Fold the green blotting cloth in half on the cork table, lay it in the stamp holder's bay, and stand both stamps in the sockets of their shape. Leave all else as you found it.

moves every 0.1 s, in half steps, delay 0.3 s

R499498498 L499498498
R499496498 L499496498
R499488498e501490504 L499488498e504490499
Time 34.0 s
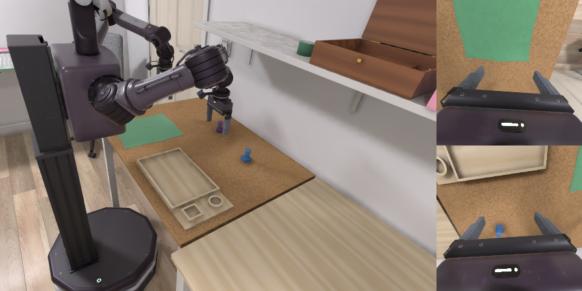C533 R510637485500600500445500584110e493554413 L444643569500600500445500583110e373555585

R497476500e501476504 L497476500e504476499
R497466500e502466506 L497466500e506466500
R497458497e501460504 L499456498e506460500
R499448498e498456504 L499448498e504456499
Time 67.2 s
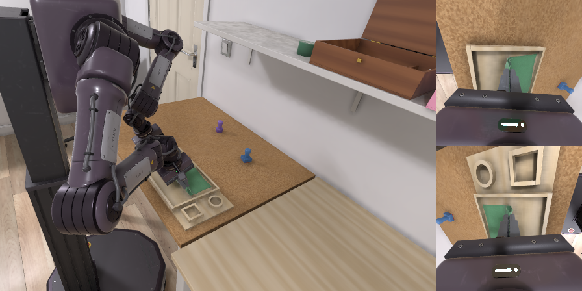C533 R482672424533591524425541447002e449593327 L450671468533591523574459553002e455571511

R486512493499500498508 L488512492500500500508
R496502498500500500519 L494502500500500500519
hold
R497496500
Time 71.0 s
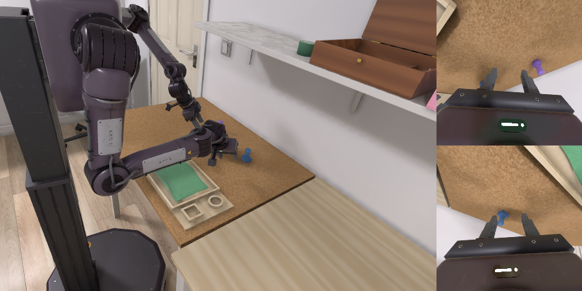C533 R531658466539577550410519540056e439619383 L500657525552584517496483598056e414554554

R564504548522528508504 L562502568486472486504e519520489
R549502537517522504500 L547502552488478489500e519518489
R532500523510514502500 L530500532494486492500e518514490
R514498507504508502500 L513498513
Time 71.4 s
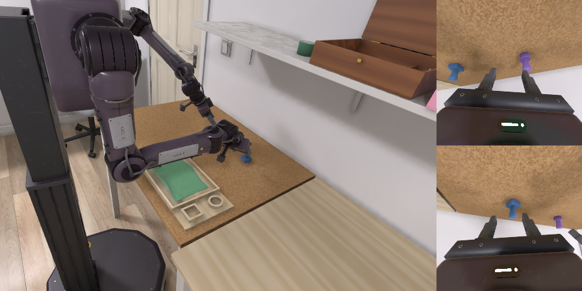C533 R545659479544571554420504560060e447618396 L515658542557580519473496596060e417558552

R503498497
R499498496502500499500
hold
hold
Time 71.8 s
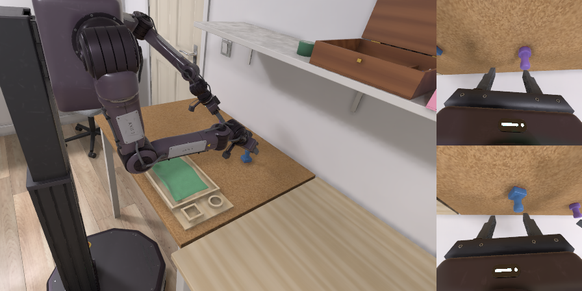C533 R550659482547570554425500566060e450617400 L519658547558579520467500594060e418559551

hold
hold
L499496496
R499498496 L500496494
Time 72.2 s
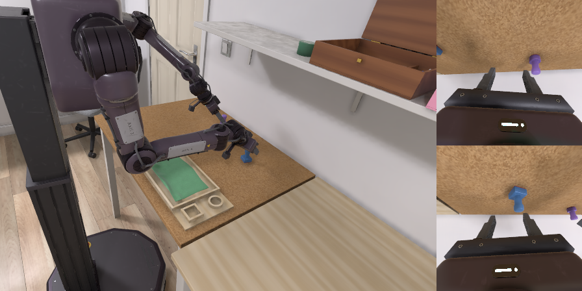C533 R550659482547569554424500565060e450617400 L519658546558579520467500594060e418559551

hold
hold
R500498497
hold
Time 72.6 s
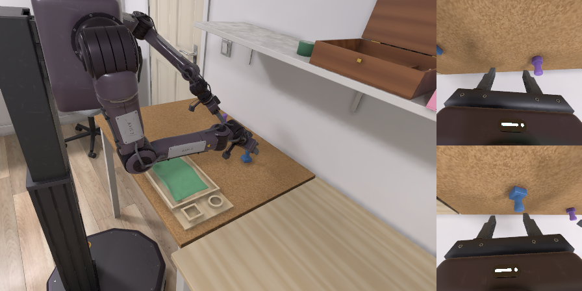C533 R550659482547569554424500565060e450617399 L519658546558579520467500594060e418559551

L498498504
L499498517500498497500
L497498539502498496500
L496500564502498496500
L495500578502496493500e490500503
L496500579502496493500e496502501
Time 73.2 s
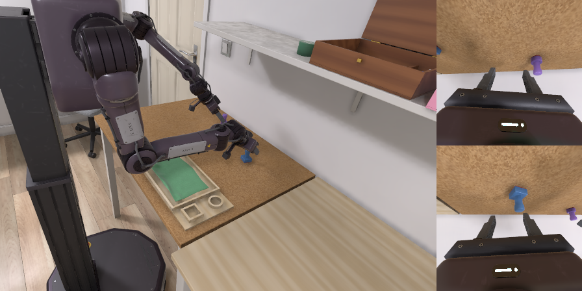C533 R550659482547569554424500565060e450617400 L519658549559578521466500594060e417559552

L497498568503496495500e497504500
L497498547
L496498524
L499496508
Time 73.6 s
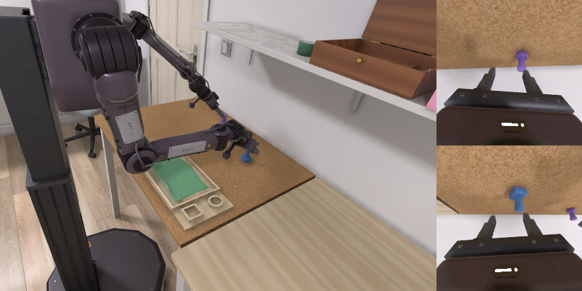C533 R550659482547569554424500565060e450617400 L519658568562575524464500593060e415560552

hold
hold
hold
R494506508 L504506499
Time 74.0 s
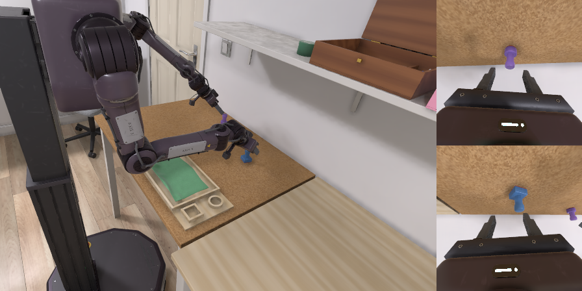C533 R550659482547569554424500565060e450617400 L519658571562575524464500593060e414560552

R490514519500500500496 L513514503500500497496
R489522530 L521522506
R493526535500500500491 L525528508500500500491
R501528533 L528530508
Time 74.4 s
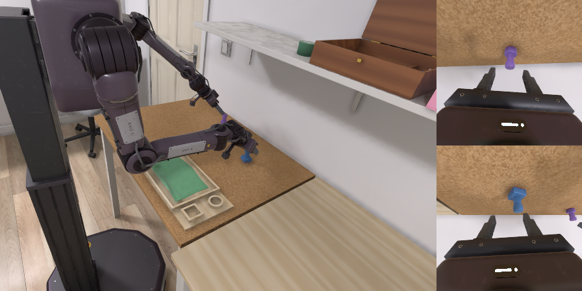C533 R549661484547569554424500565060e450617400 L520660572562574524464500593060e416562551

R512528524500500500497 L525528508500500500489
R513522518e536490512 L521524506
R510516512500500500460e535492504 L514518504501500502460
R505508503500500500460e524494504 L507506499502500499460
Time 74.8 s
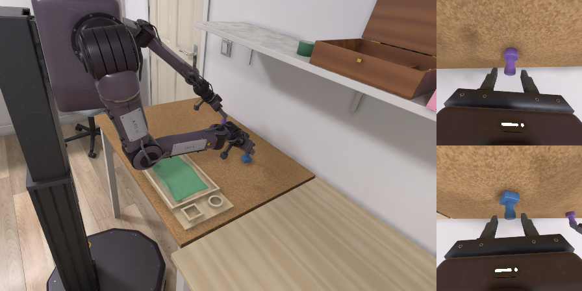C533 R550668492547570554424500565048e454616404 L527668574562574524464501593048e424568546

R502502499502500499466 L500500497502500499466
hold
hold
hold
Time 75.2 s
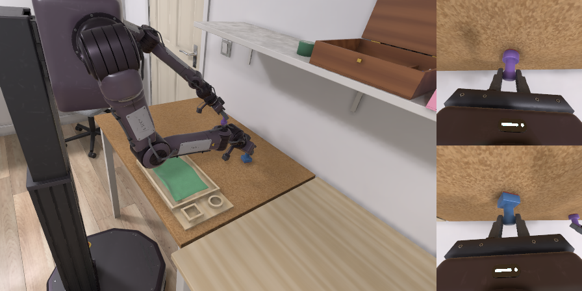C533 R551669493547569554424501565026e458615404 L528670575563574524464500593026e427570543

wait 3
R497484497 L499482496
R496468493 L498462491
R490448485 L497438484e488460523
R481438471 L496430470500504500500e484454524
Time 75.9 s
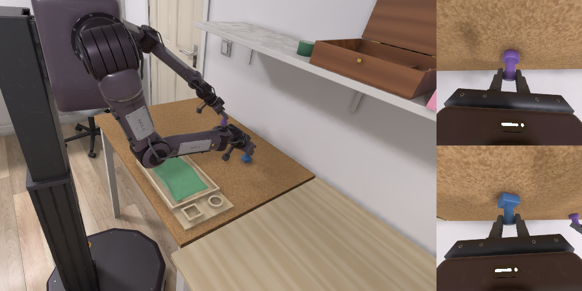C533 R551668493547569554424501565026e458615404 L528668575563574524464500593026e426570544

R467448452501496502500 L495444441500512500500e484464518
R454470429501494502500 L495466413500518500500e486478512
R444490409500492500500 L492486391498522501500e494488505
R437498396499490498500 L492494379498526501500e498494501
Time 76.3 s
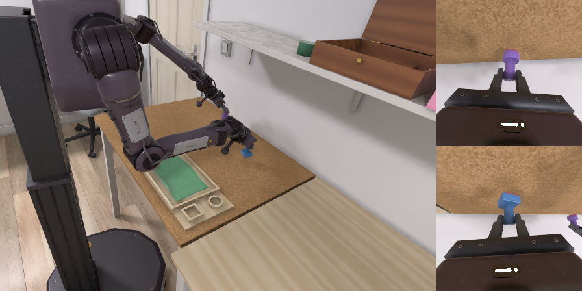C533 R547657487547569555424500565026e451617399 L528656568564574522468500595026e421560550

R431500393500490500500 L490498373500528500500e504498499
R431500393500492500500 L489498371500528500500e512500495
R431502393500490500500 L490498373497528500500e515502493
R431502393500490500500 L491498374497528500500e522502489
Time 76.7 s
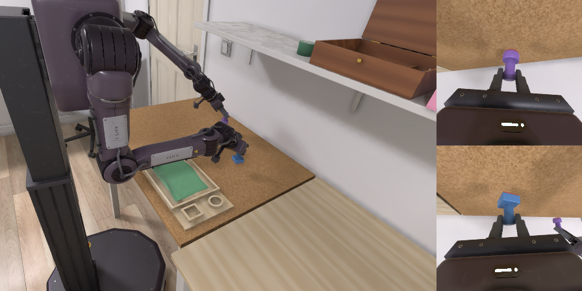C533 R532656463543570558419501559026e434618386 L526655539566575508488500599026e420558551

R431502393500490500500 L490500373500528500500
R433502395500490500500 L490498373500528500500
R431502393501490502500 L490498373498528501500e533508480
R431502393503490500500 L488500374498528501500e538508476
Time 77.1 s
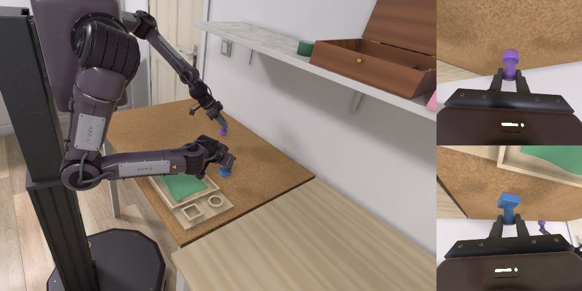C533 R517656440539570560415502553026e418614374 L524655511566575493510501600026e423558549

R430502394502490499500 L488500374498528501500e542506472
R432504398500492500500 L487500378499528498500e542508470
R444508414500492500500 L489498397499524498500
R456514435500494500500 L490498422498518501500
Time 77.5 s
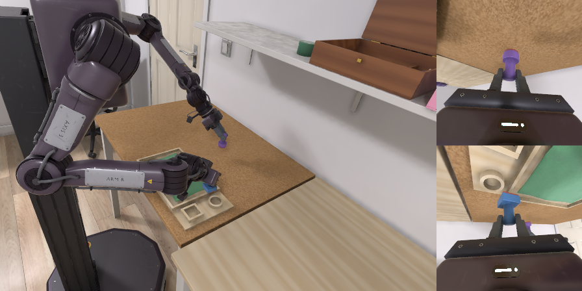C533 R502656417535569563412502547026e405604361 L522655484563575478531502595026e431560544

R474524462 L495498457500510500500
R490528488 L497498487
R497518500
hold
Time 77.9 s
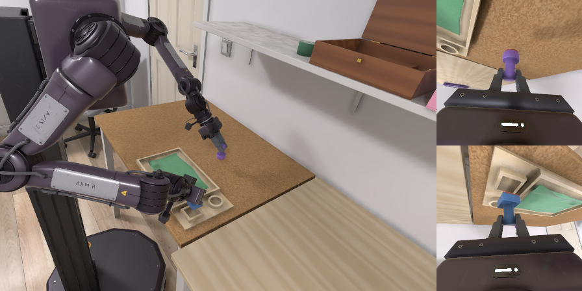C533 R494659405533569564410501544026e399597355 L520655469560575471541502591026e437562539

L498498501
hold
R497500500
hold
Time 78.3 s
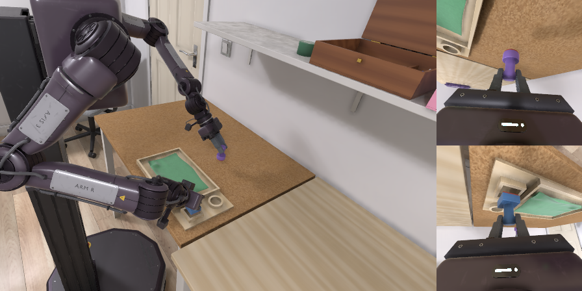C533 R494661405533569564410501545026e399597355 L520655470560575471541502591026e437562539

hold
L497498503
hold
hold
hold
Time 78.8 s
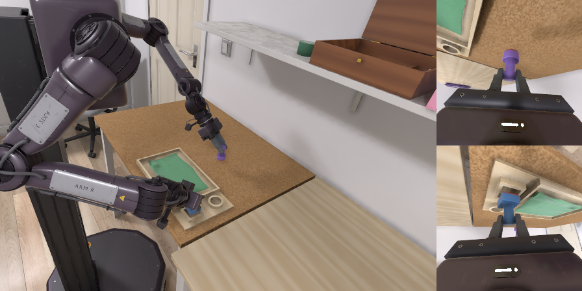C533 R494662405533569564410501545026e399597355 L520655470560575471541502591026e437562539

R497502500500498500500
R496506501
R497510503
R497512503
R497514500
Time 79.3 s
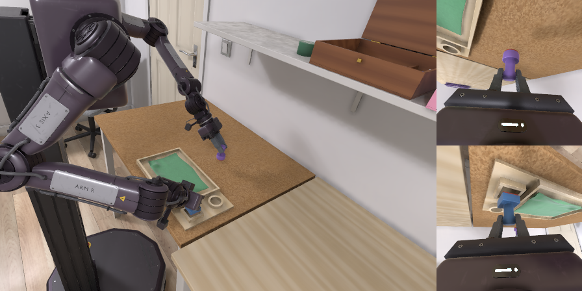C533 R494663405532569564410501544026e399598355 L520655470560575471541502591026e437562539

R497514500
R497512500
R497510500e503506510
R498506501
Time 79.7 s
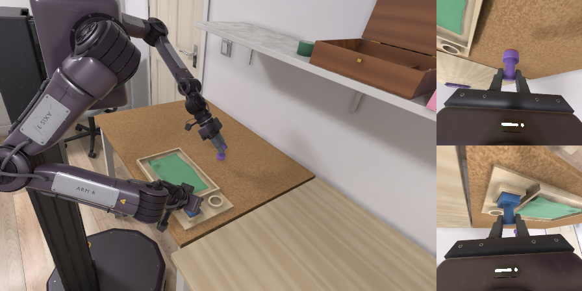C533 R494666406532569564410501544026e400598356 L520655470560575471541502591026e437562539

hold
R499500498
hold
hold
